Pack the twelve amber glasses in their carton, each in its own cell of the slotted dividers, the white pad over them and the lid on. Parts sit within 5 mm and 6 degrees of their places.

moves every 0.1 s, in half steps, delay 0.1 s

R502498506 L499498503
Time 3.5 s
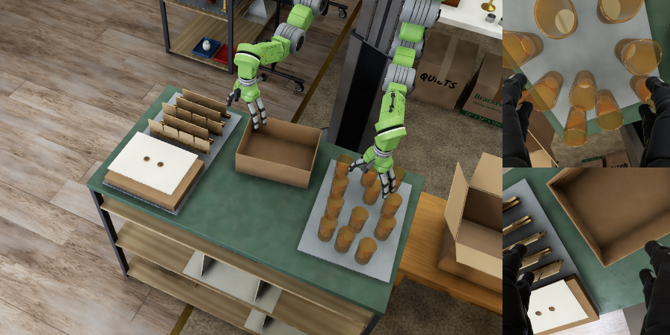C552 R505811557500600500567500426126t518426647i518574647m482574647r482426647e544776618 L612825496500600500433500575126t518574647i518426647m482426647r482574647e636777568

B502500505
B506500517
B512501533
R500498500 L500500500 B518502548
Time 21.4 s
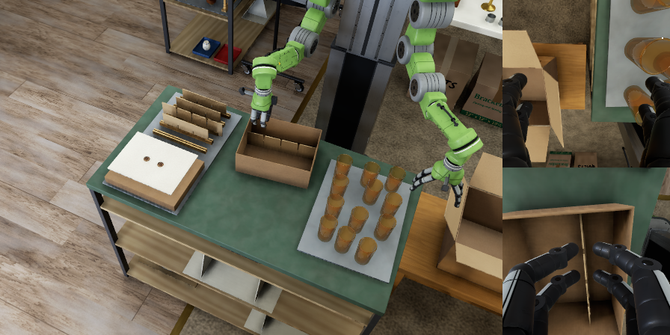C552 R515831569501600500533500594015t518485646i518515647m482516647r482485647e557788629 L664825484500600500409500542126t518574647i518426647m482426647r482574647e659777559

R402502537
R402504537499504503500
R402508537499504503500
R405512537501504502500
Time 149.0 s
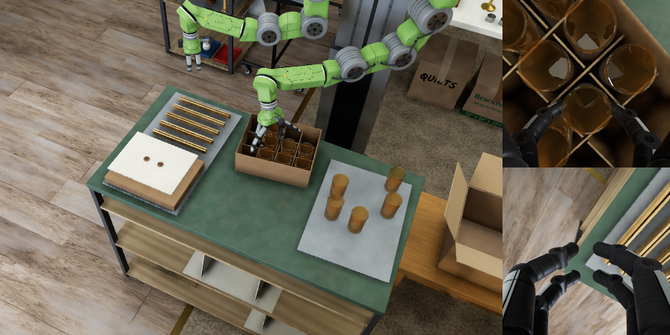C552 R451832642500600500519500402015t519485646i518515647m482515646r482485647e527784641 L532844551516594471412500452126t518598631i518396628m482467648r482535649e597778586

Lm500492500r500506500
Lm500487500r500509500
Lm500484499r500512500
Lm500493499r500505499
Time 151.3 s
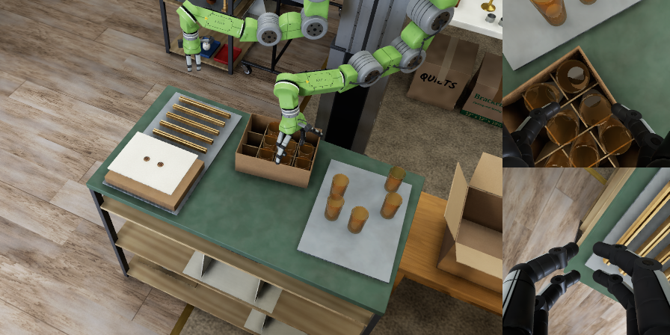C552 R451832642500600500519500402015t519485646i518515647m482515646r482485647e527784641 L552827526521594474423500437126t518598631i518396628m482460647r482539647e608775577

L569502423499484498500
L567506421499484498500
L566508422499484498500
L565512425498484501500
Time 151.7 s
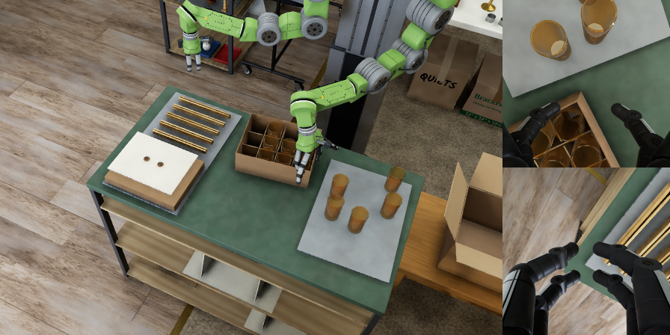C552 R451832642500600500519500402015t519485646i518515647m482515646r482485647e527784641 L566828509525594477431501428126t518598631i518396628m482460647r482539647e613775569

L567516424498484501500
L564516423497484499500
Re497498499 L562516427497486499500e511506459
L552514441498488501500e510506464
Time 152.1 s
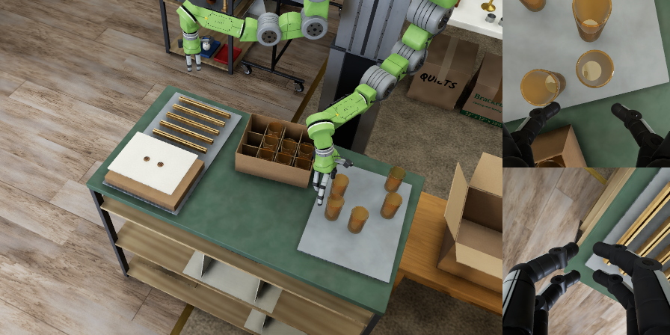C552 R451832642500600500519500402015t519485646i518515647m482515646r482485647e527784641 L582832490528594480441501419126t518598631i518396628m482460647r482539647e617776558

L539508457500490500500
L522502478
hold
hold
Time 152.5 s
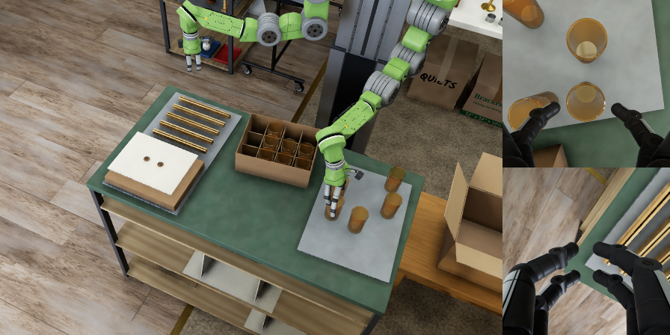C552 R451832642500600500519500402015t519485646i518515647m482515646r482485647e527784641 L587834483529594482445501416126t518598631i518396628m482460647r482539647e618776554

hold
L504510502498500501500
L504522502
L503530501498500501500
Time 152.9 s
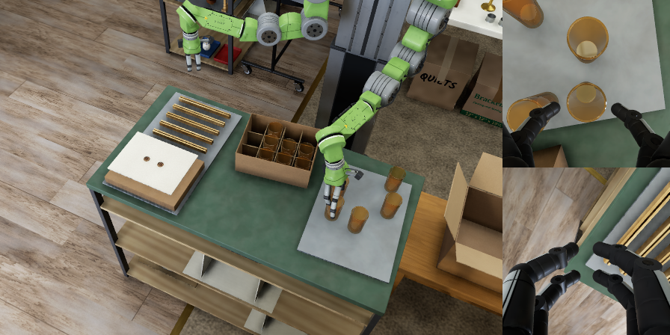C552 R451832642500600500519500402015t519485646i518515647m482515646r482485647e527784641 L587835484529594481445500416126t518598631i518396628m482460647r482539647e619777555

L503530501
L504530502
L503524501
L501514502
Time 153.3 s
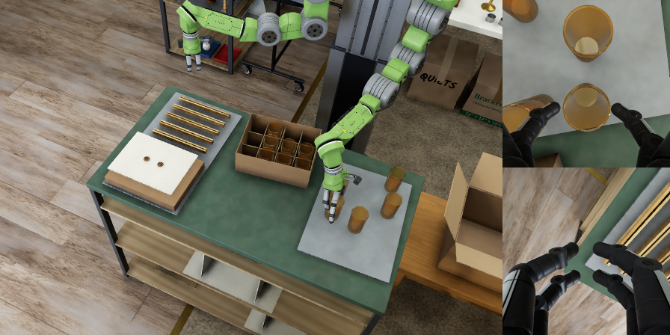C552 R451832642500600500519500402015t519485646i518515647m482515646r482485647e527784641 L587842484529594481445500416126t518598631i518396628m482460647r482539647e619780555

hold
hold
hold
Lm500514500r500486500
hold
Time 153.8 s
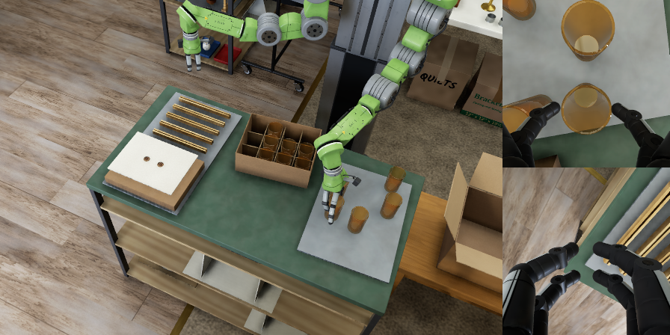C552 R451832642500600500519500402015t519485646i518515647m482515646r482485647e527784641 L587843484528594481445500416126t518598631i518396628m482461647r482539647e619780555

Lm500514500r500486500
Lm500516498r500484498
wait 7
L506500501
hold
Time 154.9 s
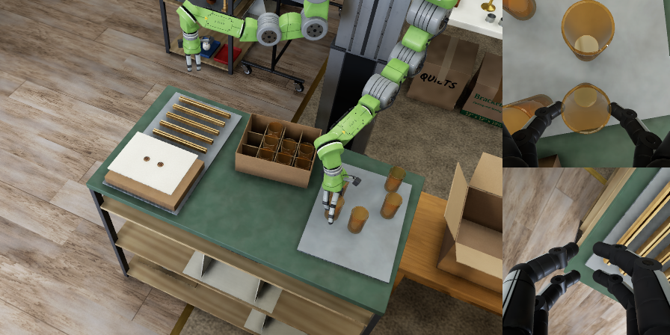C552 R451832642500600500519500402015t519485646i518515647m482515646r482485647e527784641 L587843484528594481445500416126t518598631i518396628m482466648r482535648e619780555

hold
L503502501
hold
L503498501
L504482502
L503458501500498500500
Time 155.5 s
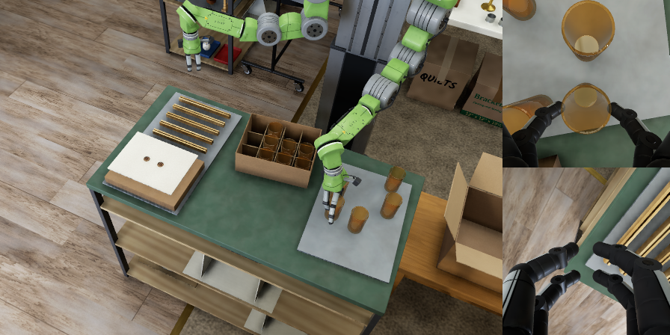C552 R451833642500600500519500402015t519485646i518515647m482515646r482485647e527784641 L587843484528594481445500416126t518598631i518396628m482466648r482534648e619780555

L501428502498490501500
L502410503500482500500
L500398507500474500500
L493396514500468500500
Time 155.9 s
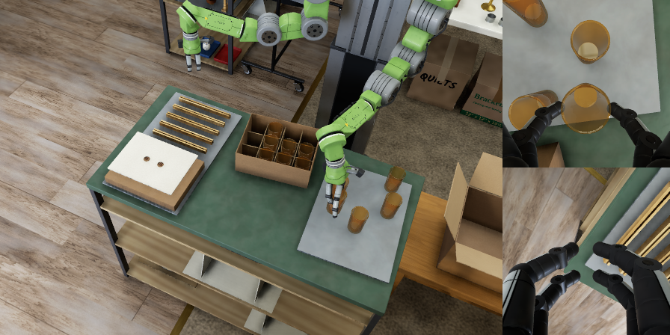C552 R451832642500600500519500402015t519485646i518515647m482515646r482485647e527784641 L587830484529594482451499413126t518598631i518396628m482466648r482534648e618774555

L473418535502466499500
L455446555502464499500e464442500
L446472563502462499500e463462506
L446488563501462502500e463474506
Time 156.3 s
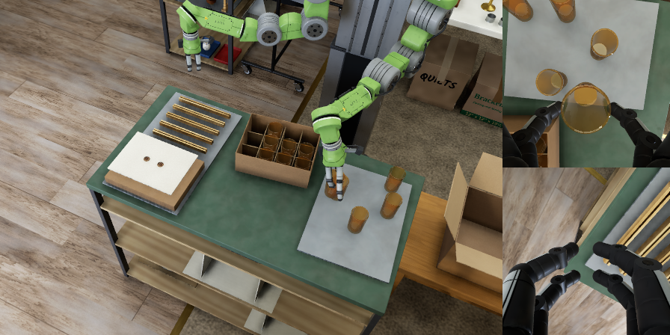C552 R451832642500600500519500402015t519485646i518515647m482515646r482485647e527784641 L582813491533594490474499403126t518598631i518396628m482466648r482534648e613761554

L448496562501462502500e465480505
L452498558503462501500e466480503
L456498553503462501500e468480502
L457498551500462500500e471482503
